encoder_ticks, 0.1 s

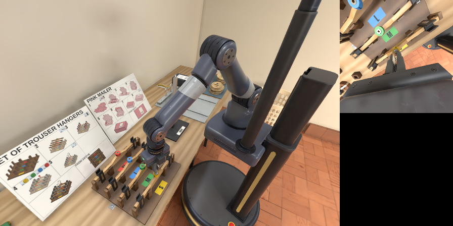R joints -78 53 75 0 51 -96, 163 512 144, 0 1 -100, -10 -100 -1, 6. Torso joints 544. Base. Camera -172 795 776, 55 -58 -60, -71 -70 4
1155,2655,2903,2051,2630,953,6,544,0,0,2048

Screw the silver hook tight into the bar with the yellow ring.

1156,2655,2902,2056,2627,1229,0,544,0,0,2048
